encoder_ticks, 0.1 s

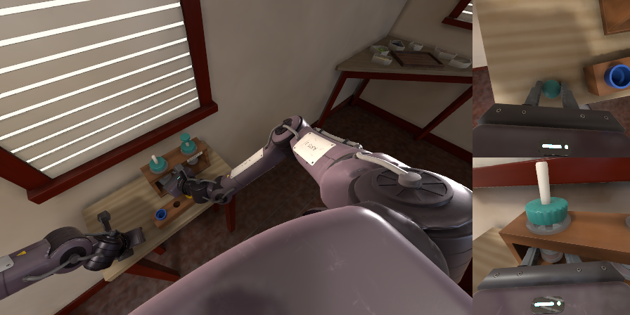R joints 60 26 -121 81 39 -32 -104, 595 1 72, 85 42 -31, 44 -90 1, 45. L joints 81 47 -125 111 -36 -36 -45, 435 179 23, 37 -5 -93, -12 -99 0, 38. Torso joints 799. Base. Camera 119 -39 701, 50 -32 -80, -53 -85 0
2733,2339,673,2975,2488,1682,865,45,2972,2585,630,3315,1638,1636,1532,38,799,0,0,2048

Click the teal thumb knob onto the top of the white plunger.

2734,2339,673,2977,2488,1681,863,41,2972,2585,630,3315,1640,1636,1531,22,799,0,0,2048
